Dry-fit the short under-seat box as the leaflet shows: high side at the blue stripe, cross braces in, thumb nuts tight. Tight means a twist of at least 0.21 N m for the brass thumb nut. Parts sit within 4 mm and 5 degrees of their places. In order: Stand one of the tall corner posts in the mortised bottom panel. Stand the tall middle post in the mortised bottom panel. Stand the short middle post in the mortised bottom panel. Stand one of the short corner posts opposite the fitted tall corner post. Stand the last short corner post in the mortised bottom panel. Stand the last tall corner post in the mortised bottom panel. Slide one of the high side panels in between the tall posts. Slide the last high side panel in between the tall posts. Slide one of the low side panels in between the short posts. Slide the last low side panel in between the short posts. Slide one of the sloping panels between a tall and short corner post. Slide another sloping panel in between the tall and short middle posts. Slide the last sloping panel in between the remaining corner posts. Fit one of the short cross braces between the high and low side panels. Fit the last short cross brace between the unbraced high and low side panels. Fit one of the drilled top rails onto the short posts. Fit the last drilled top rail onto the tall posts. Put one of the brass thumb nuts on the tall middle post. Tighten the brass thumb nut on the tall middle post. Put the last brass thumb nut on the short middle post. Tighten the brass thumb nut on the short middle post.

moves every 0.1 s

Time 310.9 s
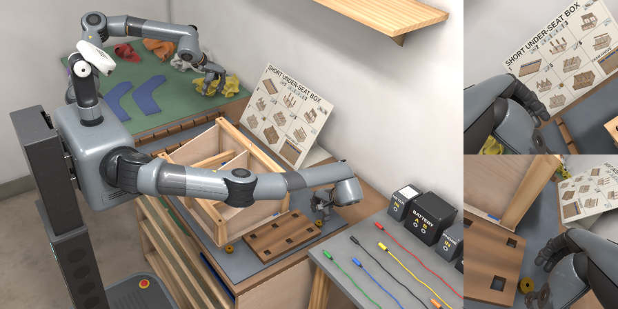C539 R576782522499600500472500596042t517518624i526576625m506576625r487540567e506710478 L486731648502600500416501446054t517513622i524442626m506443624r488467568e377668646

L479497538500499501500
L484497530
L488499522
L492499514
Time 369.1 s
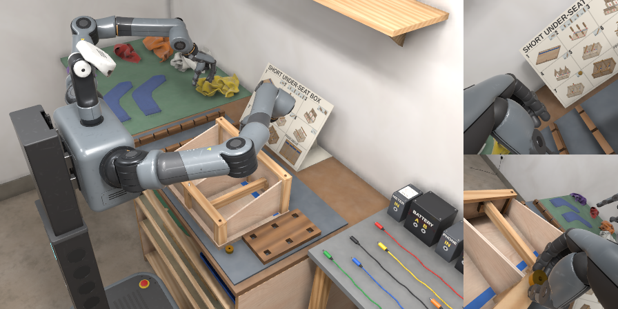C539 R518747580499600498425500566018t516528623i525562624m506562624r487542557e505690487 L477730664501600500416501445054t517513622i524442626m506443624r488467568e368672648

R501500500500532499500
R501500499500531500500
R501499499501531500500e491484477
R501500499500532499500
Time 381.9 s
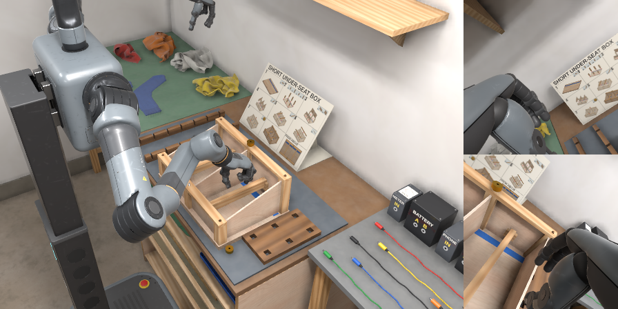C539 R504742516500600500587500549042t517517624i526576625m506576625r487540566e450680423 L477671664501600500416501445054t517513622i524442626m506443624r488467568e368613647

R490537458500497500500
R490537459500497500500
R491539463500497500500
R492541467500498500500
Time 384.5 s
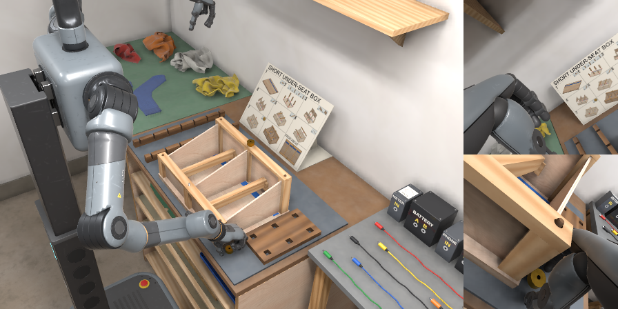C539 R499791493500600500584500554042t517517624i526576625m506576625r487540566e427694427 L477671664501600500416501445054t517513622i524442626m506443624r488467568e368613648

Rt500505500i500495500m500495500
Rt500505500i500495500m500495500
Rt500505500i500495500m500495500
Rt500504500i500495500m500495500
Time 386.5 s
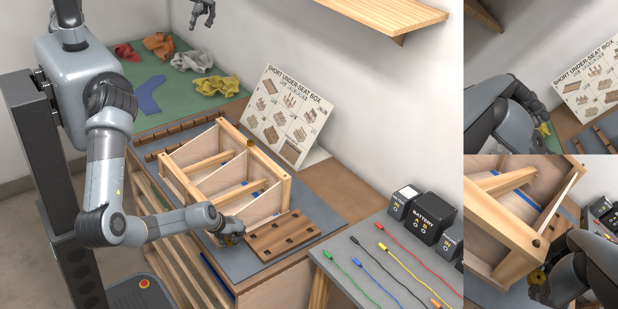C539 R499780493500600500584500554018t516529623i525565625m506561624r487541559e428686422 L477671664501600500416501445054t517513622i524442626m506443624r488467568e368613648

R499451501500494500500t505533486i498480492m500486493r500501498
R497448504500487500500t505532487r500501499e527442481
R494457509500476500500i498480493r500501499e542436489
R492470512500466500500r500501499e552434499
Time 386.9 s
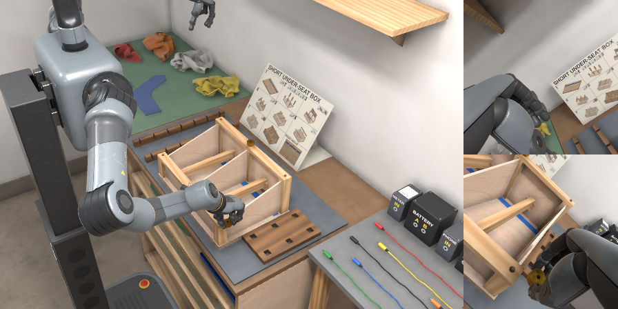C539 R497759495501600500572500570018t516529623i525565625m506561624r487542557e439663415 L477671664501600500416501445054t517513622i524442626m506443624r488467568e368613647

R492484513500462500500
R492493513500463500500
R495498509500472500500
R497499505500481500500
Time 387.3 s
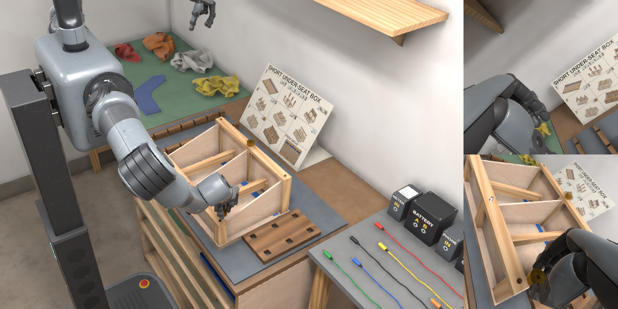C539 R494755500501600500529500596018t516529623i525565625m506561624r486543556e460644421 L477671664501600500416501445054t517513622i524442626m506443624r488467568e368613647

R498499503500487500500
R498499502500488500500
R498499503500488500500
R499499504500487500500
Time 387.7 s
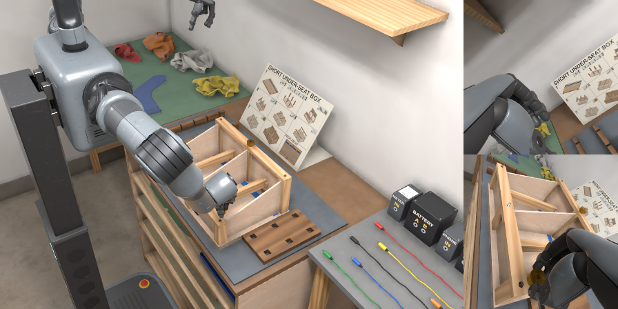C539 R492755502501600500510500600018t516529623i525565625m506561624r486543556e467640426 L477671664501600500416501445054t517513622i524442626m506443624r488467568e368613647

R499498505500485500500
R497498505500482500500
R495499504499481501500
R494500505499480501500
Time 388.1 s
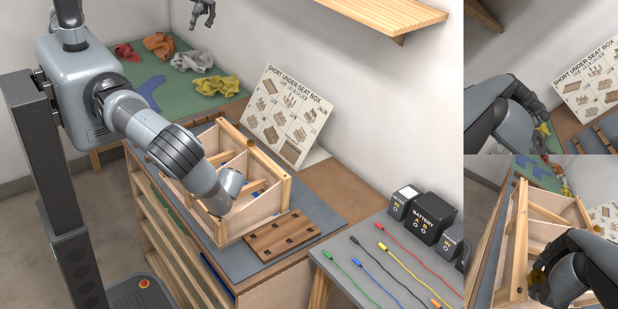C539 R491754504501600500484500599018t516529623i525565625m506561624r486543556e472640429 L477671664501600500416501445054t517513622i524442626m506443624r488467568e368613647

R493499508500474501500
R492499511500466500500
R492499513499462500500
R492499513499461501500t506532486i498479492m500487494
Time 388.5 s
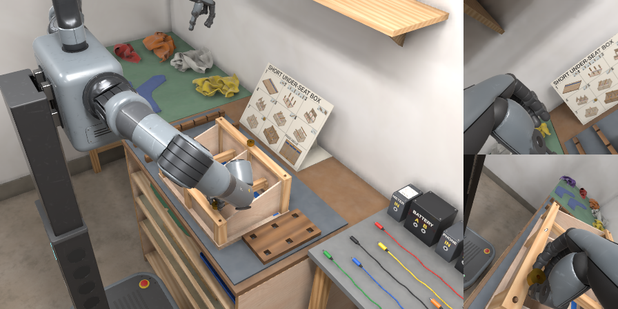C539 R488754508501600501442500581018t516529623i525565625m506561624r486543556e477649432 L477671664501600500416501445054t517513622i524442626m506443624r488467568e368613647

R492498514499461501500
R491498514500461500500
R491498514500462500500
R491497514500462500500
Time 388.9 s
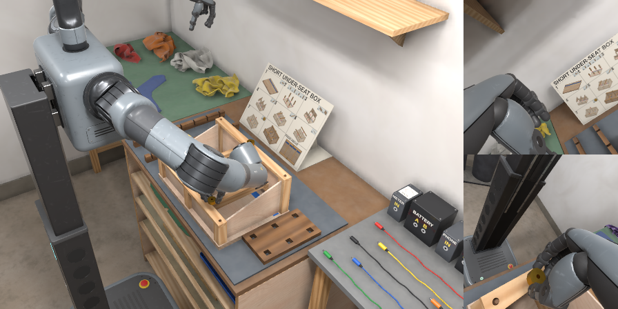C539 R484753514501600501407501536017t517529623i525565625m506561624r486543556e485660439 L477671664501600500416501445054t517513622i524442626m506443624r488467568e368613647

R490497514499462500500
R490498514499461500500
R491498515500461501500
R491498515500461501500
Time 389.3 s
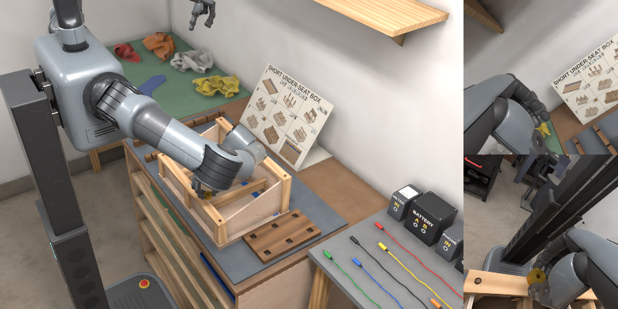C539 R481753519501600501402501479017t517529623i525565625m506560624r486543556e493668452 L477671664501600500416501445054t517513622i524442626m506443624r488467568e368613647

R490498514500461500500
R490498514500462500500
R489498514499461500500
R489498514499461500500
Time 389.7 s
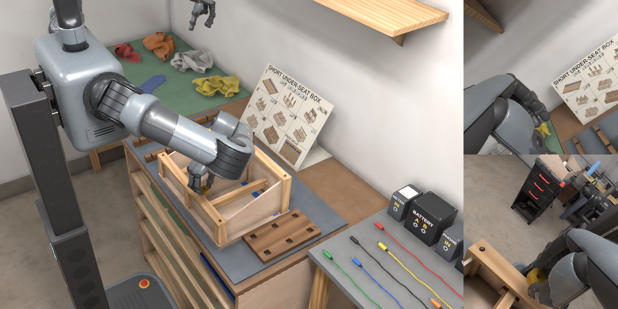C539 R477752525501600500430501429017t517529623i525565625m506560624r486543556e499673466 L477671664501600500416501445054t517513622i524442626m506443624r488467568e368613647

R490498514500462500500
R490498514500462500500e508500535
R490498513500462500500e510489538
R491498513499462500500t505532487m500488495e509485541
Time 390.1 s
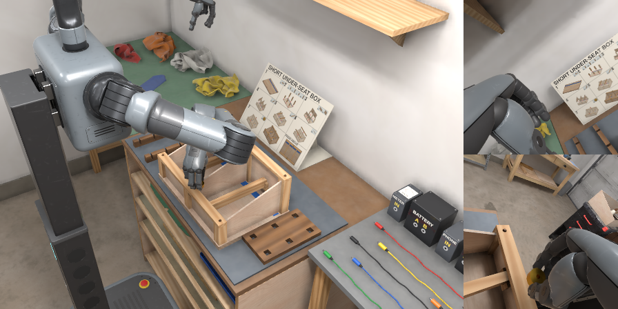C539 R473751531500600501480501402017t517529623i525565625m506560624r486543556e503672482 L477671664501600500416501445054t517513622i524442626m506443624r488467568e368613647

R491498513499462500500e507481543
R490498512499462500500e505481540
R491498512500462500500e501486535
R491498513500462500500e499481537
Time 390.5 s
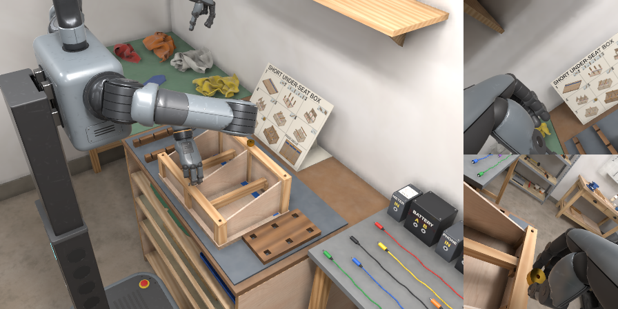C539 R469751536500600500537500407017t517529623i525565625m506560624r486543556e505665498 L477671664501600500416501445054t517513622i524442626m506443624r488467568e368613647

R491498512500462500500e497480536
R491499512499463500500e496485530
R491501511499465500500
R493503510500470500500
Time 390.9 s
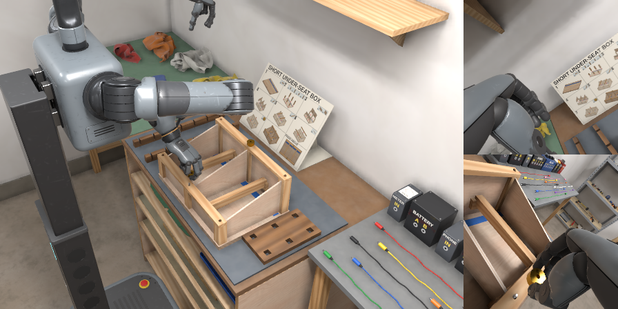C539 R466751541500600500581500441017t517529623i525565625m506560624r486543556e503658512 L477671664501600500416501445054t517513622i524442626m506443624r488467568e368613647

R496502506500481500500
hold
hold
hold
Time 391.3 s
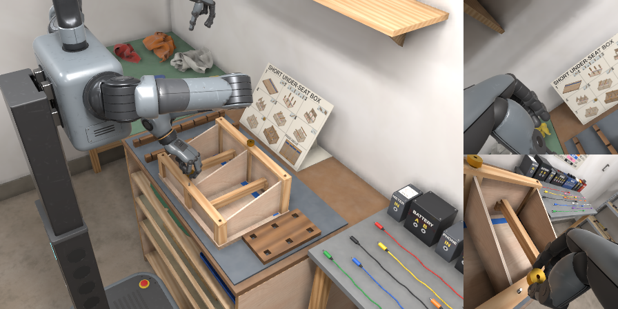C539 R465751543500600500589500455017t517529623i525565625m506560624r486543556e502656515 L477671664501600500416501445054t517513622i524442626m506443624r488467568e368613648

R499509501500496500500
R498517503500492500500
R498516502500494500500
R500510501
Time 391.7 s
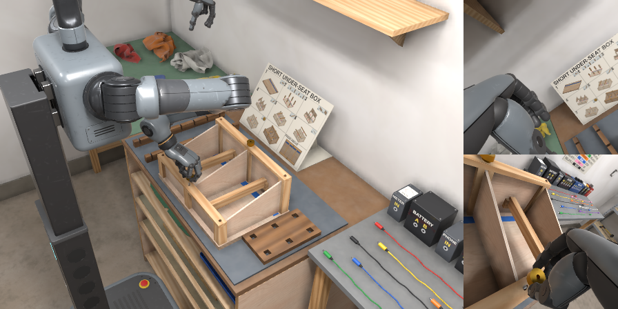C539 R464757544500600500592500462017t517529623i525565625m506560624r486543556e501659517 L477671664501600500416501445054t517513622i524442626m506443624r488467568e368613648

R500505500
hold
hold
hold
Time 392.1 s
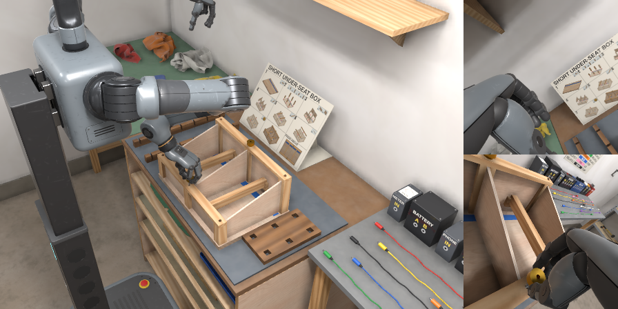C539 R464758544500600500593500462017t517529623i525565625m506560624r486543556e501660517 L477671664501600500416501445054t517513622i524442626m506443624r488467568e368613647

R498502500t504530488i498480493m500489495
R497504500500499500500t503526491i499482494m500491497
R497504500t503524492i499483494m500492497
Rt503522493i499484495m500493497
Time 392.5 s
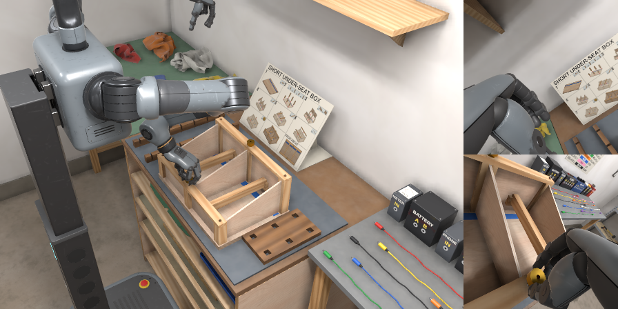C539 R463759544500600500593500463018t517529623i525565625m506561624r486543556e500661518 L477671664501600500416501445054t517513622i524442626m506443624r488467568e368613647

R500502499t503521493m500493497
R500503499t503521494i499485495m500494497
R500504500t503520494
R500503500
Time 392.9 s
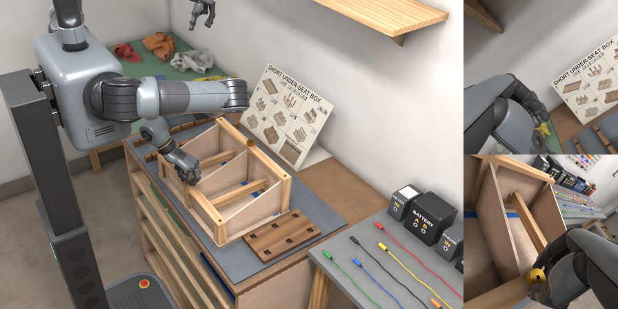C539 R463761543500600500593500463018t517528624i525565625m506561624r486543556e500662518 L477671664501600500416501445054t517513622i524442626m506443624r488467568e368613647

R500503500t503520494m500495498
R500503500t503519494i499486495
hold
Ri499486496
hold
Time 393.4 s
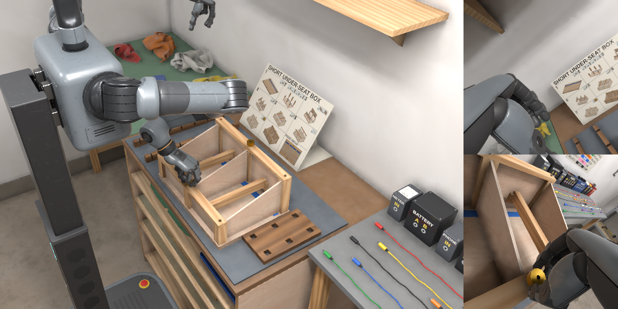C539 R463762543500600500593500463019t517528623i525565625m506561624r486543556e500663518 L477671664501600500416501445054t517513622i524442626m506443624r488467568e368613647

hold
R500500500500514500500
R499499500500529500500
R499499500500539501500
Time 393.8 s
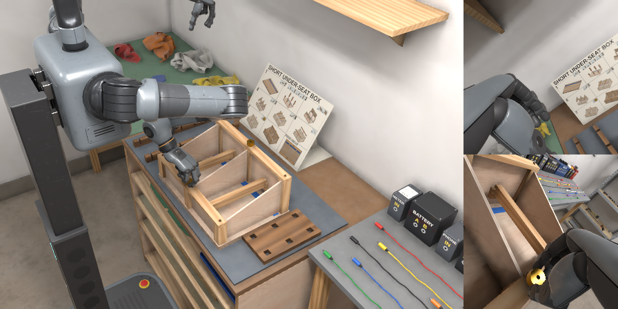C539 R463762544500600500579500439019t517528623i525565625m506561624r486543556e500666517 L477671664501600500416501445054t517513622i524442626m506443624r488467568e368613647

R500500500500544501500
R500500500500547500500
R499499500500548500500
R499500500500547500500
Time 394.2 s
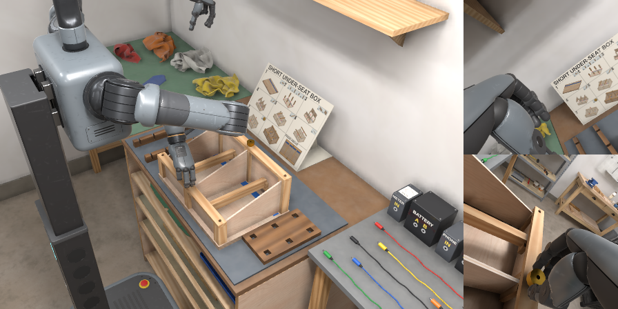C539 R463762544500600499520499402019t517528623i525565625m506561624r486543556e500674509 L477671664501600500416501445054t517513622i524442626m506443624r488467568e368613647

R500500500500546500500
R500500500501541500500
R501500500501534500500
R500499500500520500500
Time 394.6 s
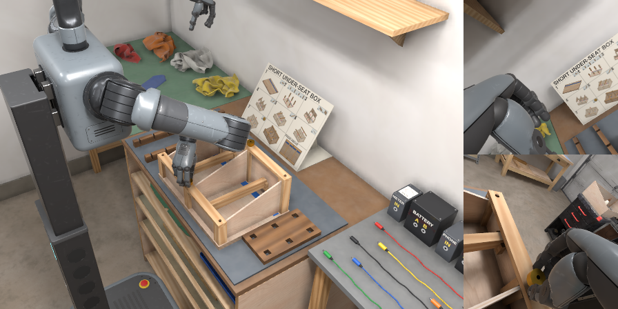C539 R463762544500600499464499407019t516528623i525565625m506561624r486543556e500678499 L477671664501600500416501445054t517513622i524442626m506443624r488467568e368613647

hold
R500500500
hold
R500500500501502500500
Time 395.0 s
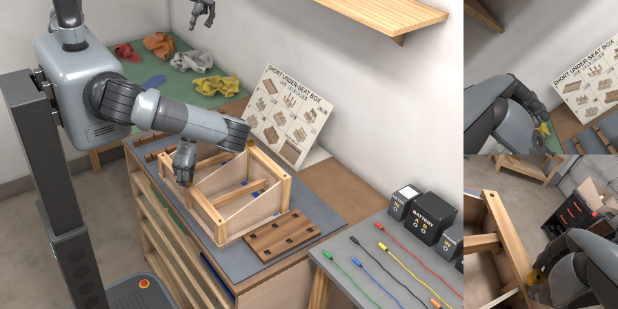C539 R463762544500600499463499407019t516528623i525565625m506561624r486543556e500679498 L477671664501600500416501445054t517513622i524442626m506443624r488467568e368613647

R500500499501515500500
R501501499500530500500
R502501499500541500500
R501501499501548500500
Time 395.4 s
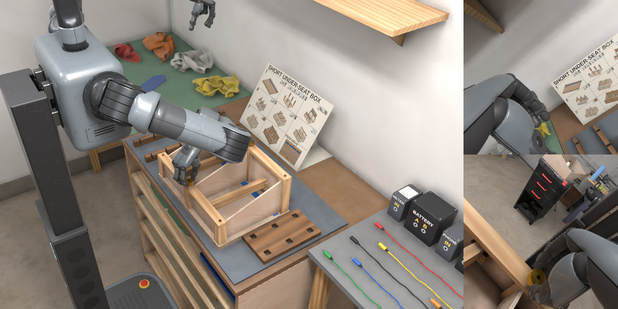C539 R463762544500600500424499435019t516528623i525565625m506561624r486543556e500680490 L477671664501600500416501445054t517513622i524442626m506443624r488467568e368613647

R501501499501551499500
R501501498500551500500
R501501498500545500500
R500501498500537500500
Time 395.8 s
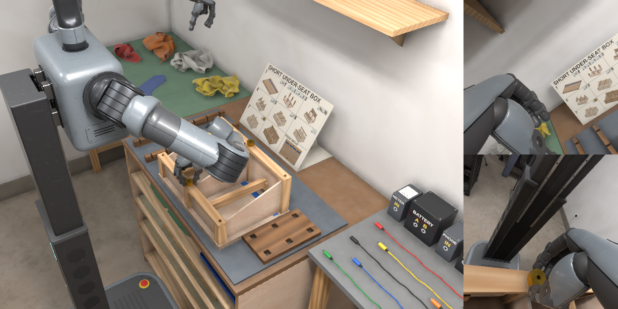C539 R464762544500600499400500499019t516528623i525565625m506561624r486543556e497681472 L477671664501600500416501445054t517513622i524442626m506443624r488467568e368613648

R500501499501522500500t505519495
R500501499501508500500
hold
hold
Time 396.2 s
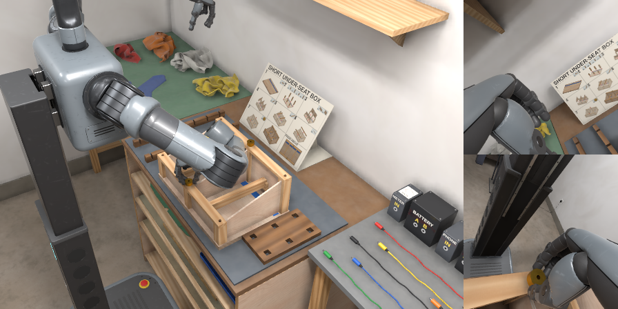C539 R464762544499600500401499512019t517528624i525565625m506561624r486543556e495680466 L477671664501600500416501445054t517513622i524442626m506443624r488467568e368613648

Re503495502
Re509485507
Re513478511
Re514474513
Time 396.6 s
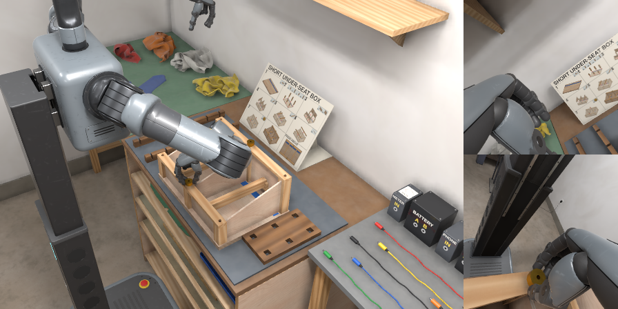C539 R463762544500600500401500512019t517528624i525565625m506561624r486543556e498675469 L477671664501600500416501445054t517513622i524442626m506443624r488467568e368613648

Re513474515
Re511476516
R500500499e509478515
Re508478517
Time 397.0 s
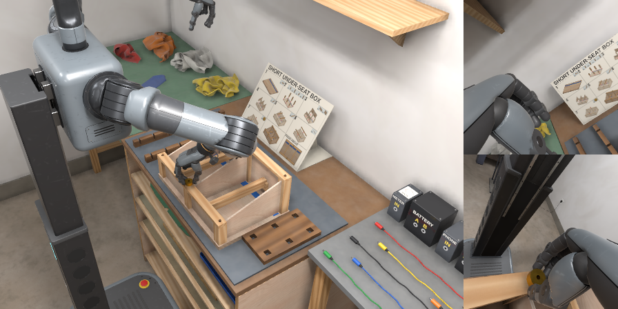C539 R463762544500600500401500512019t517528624i525565625m506561624r486543556e503665475 L477671664501600500416501445054t517513622i524442626m506443624r488467568e368613647

Re508475520
Re506478519
R500500500500502500500e504481516
R501500500500512500500
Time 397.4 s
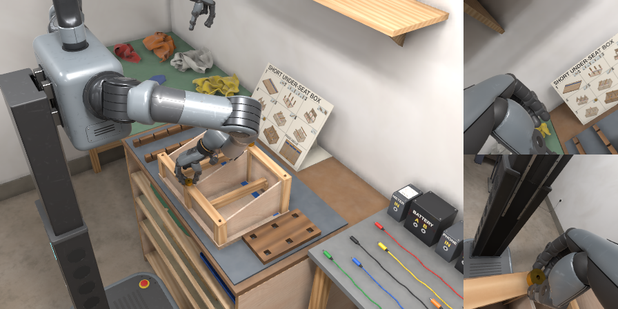C539 R463762544500600500401500515019t517528624i525565625m506561624r486543556e506655483 L477671664501600500416501445054t517513622i524442626m506443624r488467568e368613648

R502500499500524499500
R501499498500531499500
R501499498501532500500
R501500498501532500500
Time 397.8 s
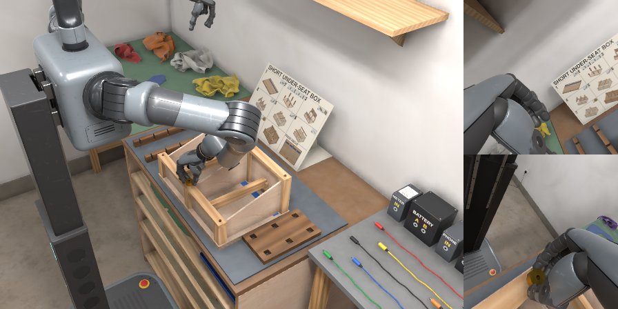C539 R464762544500600500417500556019t517528624i525565625m506561624r486543556e505654474 L477671664501600500416501445054t517513622i524442626m506443624r488467568e368613648

R500500499500532500500
R500500499500532500500
R500500499500531499500
R500500499501532499500
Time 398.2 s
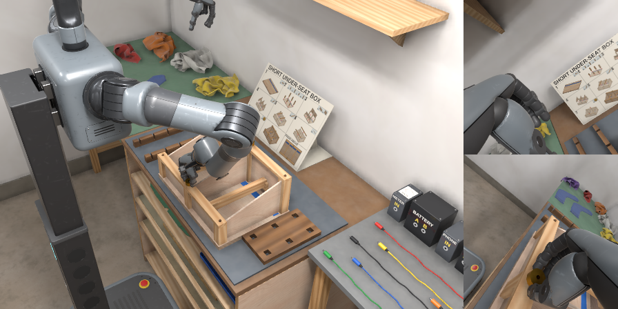C539 R464762544500600499451501587019t517528624i525565625m506561624r486543556e503651468 L477671664501600500416501445054t517513622i524442626m506443624r488467568e368613648

R500500499501532500500
R500500499500532500500e500499499
R499500499500532499500
R499500499500532499500e495516486
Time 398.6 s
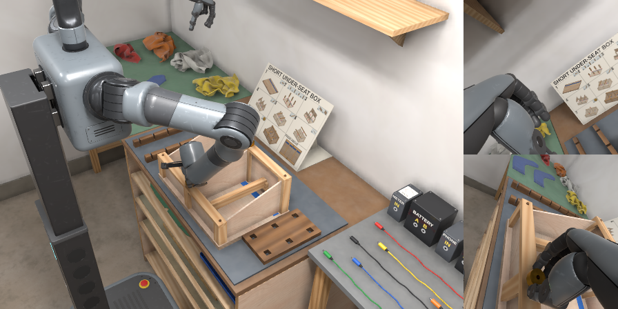C539 R464762544500600499497501600019t517528624i525565625m506561624r486543556e503651467 L477671664501600500416501445054t517513622i524442626m506443624r488467568e368613648

R499500499500532500500e489528478
R499500498500534500500e488532480
R499500498500535499500
R498501499500535499500
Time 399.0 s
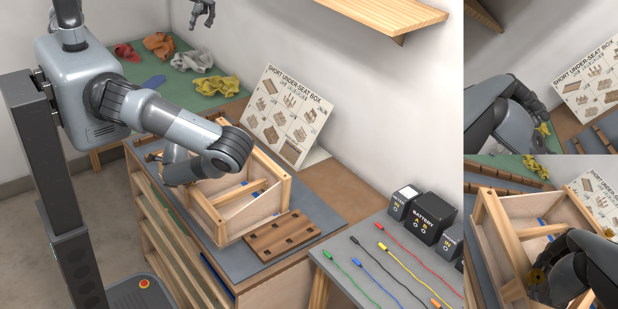C539 R464762543499600499546501589019t518528624i525565625m506561624r486543556e499663461 L477671664501600500416501445054t517513622i524442626m506443624r488467568e368613647

R498501499500533499500
R499500499500522499500e497520507
hold
R499501500
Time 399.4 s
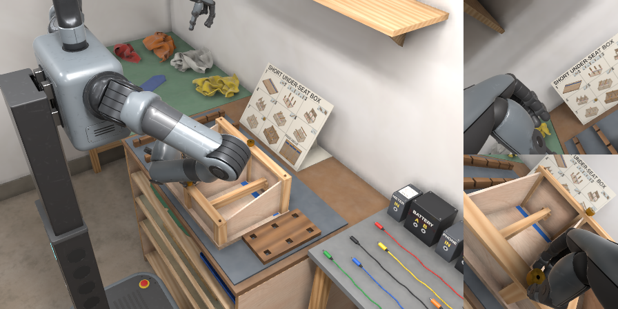C539 R464762543500600499567500574019t518528624i525565625m506561624r486543556e498671462 L477671664501600500416501445054t517513622i524442626m506443624r488467568e368613647

hold
R500500500500502500500
R500500500500512500500
R499500500500525500500
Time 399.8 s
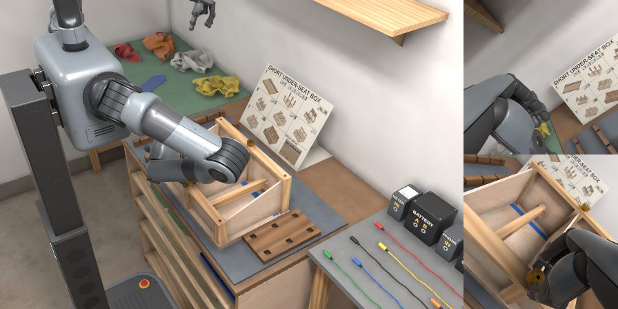C539 R464762543500600500576500566019t518528624i525565625m506561624r486543556e497673463 L477671664501600500416501445054t517513622i524442626m506443624r488467568e368613647

R499500500500536500500t502519494m500496499e490536514
R499501500500544500500
R498501500500547500500e479546519
R498500500499547499500
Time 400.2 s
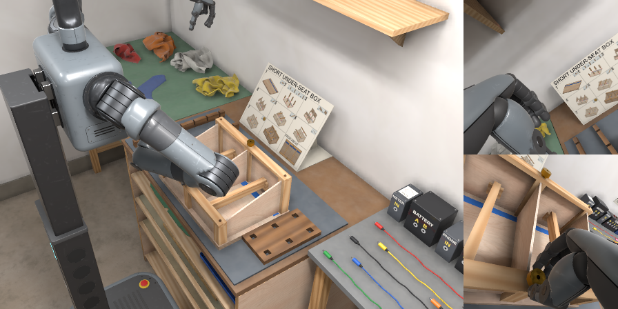C539 R464761543499600500600501507019t516528624i525565625m506561625r486543556e491690469 L477671664501600500416501445054t517513622i524442626m506443624r488467568e368613647

R499500500499540499500
R499501500500531500500e495513523
R499501500500523500500e521485539
R500500500499513499500e521482531
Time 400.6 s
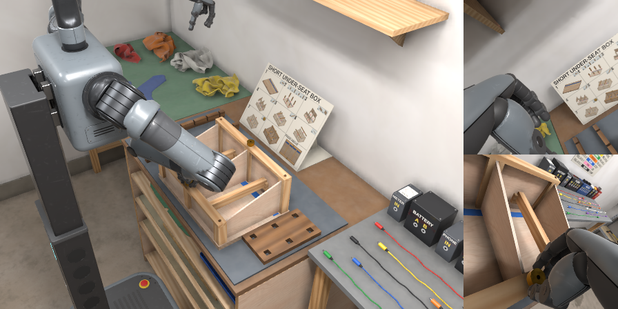C539 R463762543500600500594500465019t516528624i525565625m506561625r486543556e489696479 L477671664501600500416501445054t517513622i524442626m506443624r488467568e368613648

R501500500499504500500
hold
L499499498
Rt502512497i499490497m500497499
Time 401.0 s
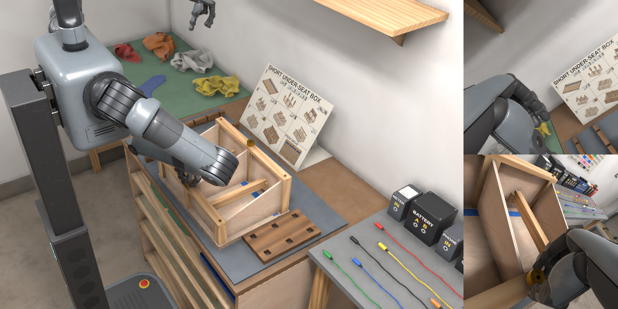C539 R463762543500600499593500464019t516528624i525565625m506561625r486543556e491694482 L477671664501600500416501445054t517513622i524442626m506443624r488467568e368613648

Rt500503500i500498500m500499500
Rt500499500i500501500m500501500
Rt500499500i500502500m500502500
Rt500499500i500502500m500503500
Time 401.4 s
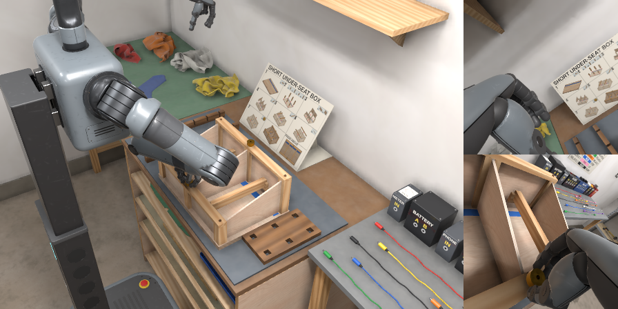C539 R463762543499600499593500464023t516526624i525567625m506563625r486543556e491694482 L477671664501600500416501445054t517513622i524442626m506443624r488467568e368613648

Rt500498500i500502500m500503500
Rt500494500i501506500m500508500r500499502
Rt500492499i501507499m500510499r500499505
Rt501495499r500499505
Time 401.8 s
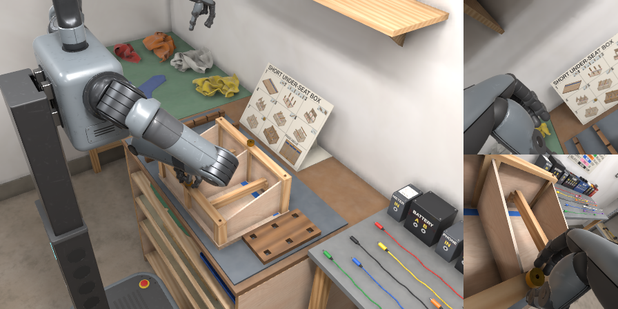C539 R463762543499600499593500464036t516520624i526573625m506572624r487541559e491694482 L477671664501600500416501445054t517513622i524442626m506443624r488467568e368613647

Rm500504500r500499505
Ri500501500r500499505
Rr500499505
R500498500500497500500i500499500
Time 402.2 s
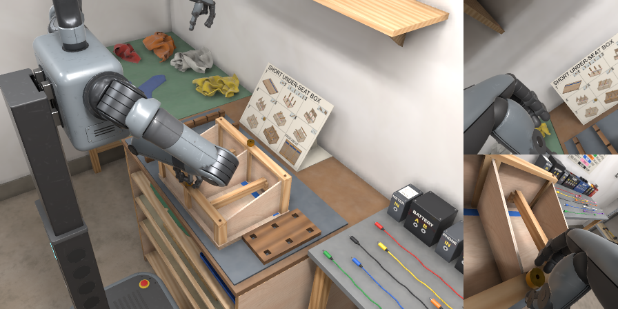C539 R463762543499600499594500465039t517519623i526575625m506574625r487540566e491694482 L477671664501600500416501445054t517513622i524442626m506443624r488467568e368613647

R500493500500486500500i500499500
R501489501500473500500e517474498
R501489500500459500500e523459495
R501492499500450501500e523450489
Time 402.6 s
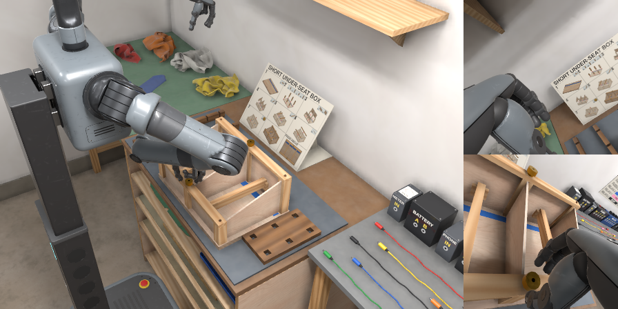C539 R463757544500600499599500511038t517519623i526574625m506574625r487540566e497684481 L477671664501600500416501445054t517513622i524442626m506443624r488467568e368613648

R501495499500446501500e518448480
R501497499500445501500
R500499500500445501500
R500500500500444501500e504448481
